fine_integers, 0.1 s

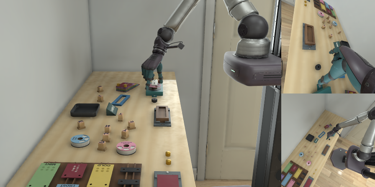R 438 -139 88, -1 0 -100, 66 75 -1, 69, tips 15 -11 123, 16 104 124, 6 43 79, -10 40 66, -22 39 60. Base. Camera 580 1262 516, -5 -95 -32, -100 6 -1
43761,-13890,8809,-11032,-29376,76,6949,1536,-1070,12342,1576,10448,12420,606,4311,7926,-1006,4037,6580,-2169,3931,5950,0,0,0

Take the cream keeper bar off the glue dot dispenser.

43750,-13878,8814,-11032,-29375,77,7120,1548,-1217,12274,1520,10524,12390,606,4311,7426,-1011,4048,6531,-2134,3929,5930,5,-3,0
